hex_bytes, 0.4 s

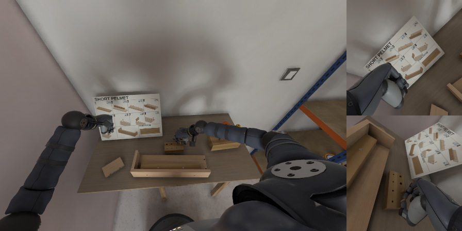R 46 714 438, 0 100 0, -93 0 37, 0, tips 18 36 106, 19 55 108, 7 44 64, -10 42 58, -22 41 52. L -324 530 397, 0 100 0, -10 0 -100, 0, tips 22 -44 81, 18 -48 125, 6 -43 75, -10 -40 66, -22 -39 60. Base. Camera 1603, 0 72 69, 100 0 0

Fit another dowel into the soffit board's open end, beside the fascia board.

7FF7F26E8800800800FF8800800800800800800800800800800800800800800800800800800800800800FFF800800800800800800800800800800800800800800800800800800
